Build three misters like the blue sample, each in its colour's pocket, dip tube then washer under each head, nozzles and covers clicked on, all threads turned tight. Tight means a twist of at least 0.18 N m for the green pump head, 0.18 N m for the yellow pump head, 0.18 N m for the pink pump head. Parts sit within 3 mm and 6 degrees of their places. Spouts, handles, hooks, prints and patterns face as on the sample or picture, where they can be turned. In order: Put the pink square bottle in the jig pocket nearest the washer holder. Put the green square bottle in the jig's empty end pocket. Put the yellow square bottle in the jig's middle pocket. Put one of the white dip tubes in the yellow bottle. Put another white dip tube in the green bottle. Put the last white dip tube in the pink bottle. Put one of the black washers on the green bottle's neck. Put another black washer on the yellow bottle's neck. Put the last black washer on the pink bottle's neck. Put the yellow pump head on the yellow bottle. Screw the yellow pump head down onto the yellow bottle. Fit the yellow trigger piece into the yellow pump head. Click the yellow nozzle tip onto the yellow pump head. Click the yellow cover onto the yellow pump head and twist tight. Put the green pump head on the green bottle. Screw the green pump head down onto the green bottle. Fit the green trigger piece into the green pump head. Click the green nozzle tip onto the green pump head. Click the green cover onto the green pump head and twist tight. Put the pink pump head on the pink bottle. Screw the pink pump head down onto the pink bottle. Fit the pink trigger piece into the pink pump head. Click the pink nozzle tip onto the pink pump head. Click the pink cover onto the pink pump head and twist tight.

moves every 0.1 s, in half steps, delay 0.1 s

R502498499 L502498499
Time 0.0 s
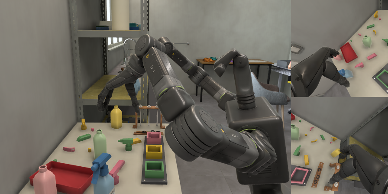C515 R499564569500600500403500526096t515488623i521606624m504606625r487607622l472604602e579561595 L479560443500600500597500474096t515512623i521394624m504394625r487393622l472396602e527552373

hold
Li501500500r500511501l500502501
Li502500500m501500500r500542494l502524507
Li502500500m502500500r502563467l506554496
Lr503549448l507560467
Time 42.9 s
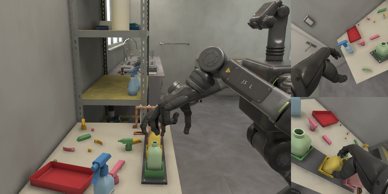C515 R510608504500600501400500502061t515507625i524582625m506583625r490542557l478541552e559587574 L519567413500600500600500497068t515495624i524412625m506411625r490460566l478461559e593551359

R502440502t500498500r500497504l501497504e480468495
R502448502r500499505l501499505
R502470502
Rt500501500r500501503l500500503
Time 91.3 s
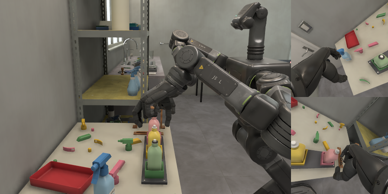C515 R524602546499600499421500562022t517521607i517573607m506543574r490540566l479539560e546514598 L507567427500600500600500497068t515495624i524412625m506411625r490460566l478461559e580551374

R484580619502590498500e496590556
R479588601500578498500e499594548
R480590581500564498500
R486578550502544500500e494576514
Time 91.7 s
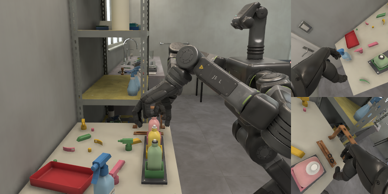C515 R520619566500600499466501594022t517521607i517573607m506543574r490540566l479539560e546532608 L507567427500600500600500497068t515495624i524412625m506411625r490460566l478461559e580551374

R493556526502526500500e496562508
R498530510e500540508
Re500514500
hold
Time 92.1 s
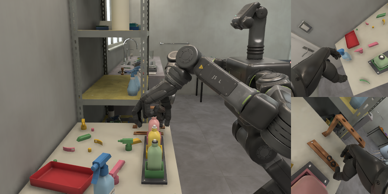C515 R519627570500600500477500597022t517521607i517573607m506543574r490540566l479539560e546541609 L506567427500600500600500497068t515495624i524412625m506411625r490460566l478461559e580551374

hold
R502512500t500501499i500499500
R500528500500502500500t500503499i500498500
R500540502t500501500i500499500
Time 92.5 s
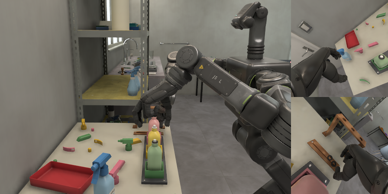C515 R519630570500600500477500597021t517522606i517572607m506543574r490540566l479539560e545543608 L507567427500600500600500497068t515495624i524412625m506411625r490460566l478461559e580551374

R500544502e496536496
R502538502e500540500
R502530500e504538506
R502514502e502518502
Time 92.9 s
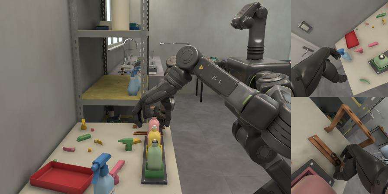C515 R519637569500600500478500597020t517522607i517571607m506543574r490540566l479539560e545550608 L507567427500600500600500497068t515495624i524412625m506411625r490460566l478461559e580551374

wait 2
R502498500
hold
Rt500505500i500495501
Rt500510500i501489501
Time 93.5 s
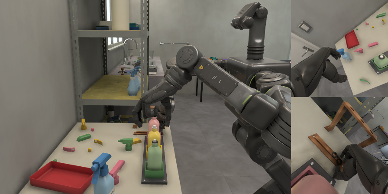C515 R519638570500600500478500597020t517522607i517571607m506543574r490540566l479539560e545550608 L507567427500600500600500497068t515495624i524412625m506411625r490460566l478461559e580551374

R500500502t500511500i501488500
Ri501494500
Rt500498500i500499499
Rt501497498i501497498m500500498r500501498l500500498
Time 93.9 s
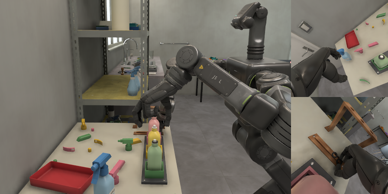C515 R519638570500600500477500597007t517530608i518562609m506543574r490540566l479539560e545550608 L507567427500600500600500497068t515495624i524412625m506411625r490460566l478461559e580551374

R502502502t501498498m500500497r500500497
Rt501503498i501495499m500500497r500500497l501500497
Rt500503499m500500497r500500497
Rm500500497r500500497l501501498
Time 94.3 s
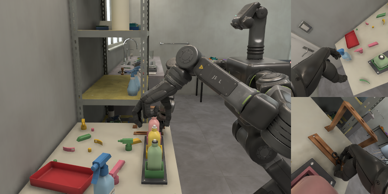C515 R519638570500600500478500597008t518529606i518561608m506544571r490540563l479539557e545550608 L507567427500600500600500497068t515495624i524412625m506411625r490460566l478461559e580551374

Ri501495498m500500497r500500497l500500498
R502498500m500500497r500500497l500500498
R502484500m500500497r500501498l500500498
R502466498498498500500
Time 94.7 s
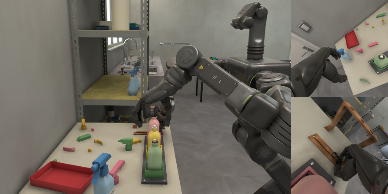C515 R519638570500600500478500597008t518529607i519561608m507544567r490540559l479540554e545550608 L507567427500600500600500497068t515495624i524412625m506411625r490460566l478461559e580551374

R512438486500492502500
R523418467500482500500m500501499r500501499l500501499
R530402443500470500500e492444484
R532398423500460500500e483438469
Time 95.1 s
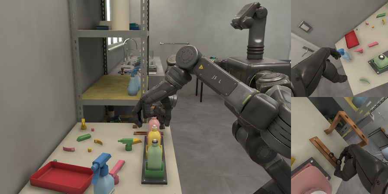C515 R522625565500600500470500595008t518529607i519560608m507544565r490541558l478540553e545542608 L507567427500600500600500497068t515495624i524412625m506411625r490460566l478461559e580551374

R527402405500450500500e477440453
R517412395500446500500e472444439
R503420388500442500500
R490430382500442500500
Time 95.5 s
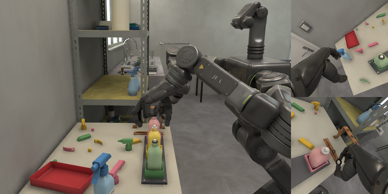C515 R526607546499600500439500580008t518529607i519560608m507545565r490542558l478541552e540531597 L507567427500600500600500497068t515495624i524412625m506411625r490460566l478461559e580551374

R474440377500442500500
R462454377500446500500e482468421
R450472379498450500500e484480420
R447486388498458500500
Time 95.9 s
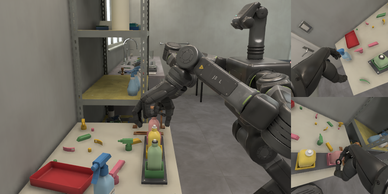C515 R520596521500600501414499551008t518529607i519560608m507545565r490542558l478541552e536524581 L507567427500600500600500497068t515495624i524412625m506411625r490460566l478461559e580551374

R453502415498470500500
R466514449498482500500
R479516477
R490508490498496502500
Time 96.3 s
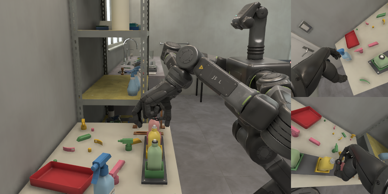C515 R512597506501600501406500533008t518529607i519560608m507545565r490542558l478541552e534527573 L506567427500600500600500497068t515495624i524412625m506411625r490460566l478461559e580551374

R496502498
hold
hold
hold
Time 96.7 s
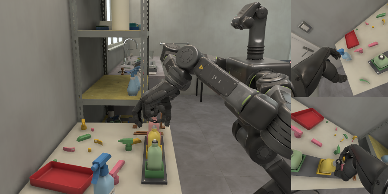C515 R511598505500600500405500532008t518529607i519560608m507545565r490542558l478541552e534527573 L507567427500600500600500497068t515495624i524412625m506411625r490460566l478461559e580551374

R500510504498500498500
R498522508496500496500
R498530508
R498528506
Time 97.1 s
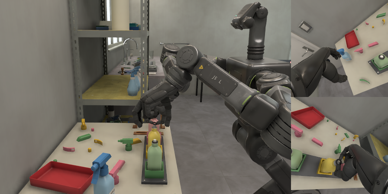C515 R510601505502600498405502532008t518529607i519560608m507545565r490542558l478541552e533530574 L507567427500600500600500497068t515495624i524412625m506411625r490460566l478461559e580551374

R502518502
R502506500
hold
hold
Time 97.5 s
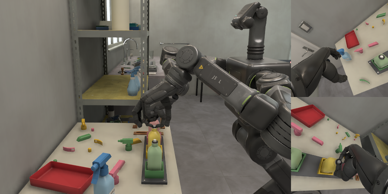C515 R510604505502600498405502532008t518529607i519560608m507545565r490542558l478541552e533531574 L507567427500600500600500497068t515495624i524412625m506411625r490460566l478461559e580551374

hold
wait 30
R502498502t500501499i500498500
Rt500501500i500499500
R502496502t500499500i500501500
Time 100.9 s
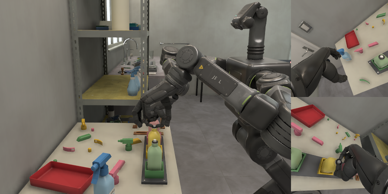C515 R510604505502600498405502532009t518529607i519560608m507545565r490542558l478541552e533531574 L507567427500600500600500497068t515495624i524412625m506411625r490460566l478461559e580551374

R500494502t500498500i500501500
R500484502t500497500i500502499
R502472504t500497500i500503500e504480504
R502450510500498500500t499493500i499510500m500499504r500500502l500500502e510464512
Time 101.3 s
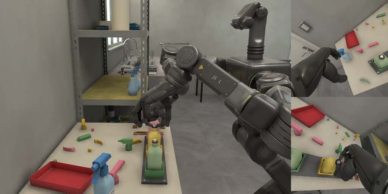C515 R510602505502600498405502532012t518526607i519562608m507545565r490542558l478541552e533530574 L506567427500600500600500497068t515495624i524412625m506411625r490460566l478461559e580551374

R503432522500496500500i498510500m500500506r500500504l500500503
R504436550500494500500t499498500m500499507r500499503l500499503
R502446580500492500500m500500505r500500502
R503480608500490500500m500500503r500500502l500500502
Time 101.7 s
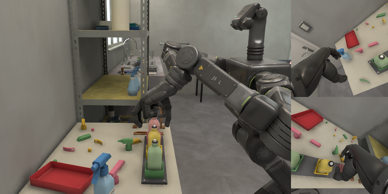C515 R510590511501600499404502529022t517521607i517572608m507543572r490541561l478540556e538523585 L506567427500600501600500497068t515495624i524412625m506411625r490460566l478461559e580552374

R502506622500488502500m500500502r500500502e550506623
R502532626502486502500r500500502l500500502e558520622
R502548622502484500500r500500502e566532618
R504562614502484500500r500500502e569546610
